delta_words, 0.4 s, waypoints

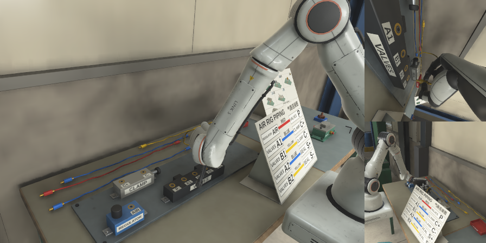R 164 513 877, 64 49 60, -67 -4 74, 0, tips 25 51 154, 27 79 156, 8 57 91, -14 58 81, -31 58 73. Base. Camera 627, 2 42 91, 100 -5 0

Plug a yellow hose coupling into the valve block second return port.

R right 2 down 28 away 3 tipaway 3t503522488i503480488m499500499r500500500l501500500 B500500500
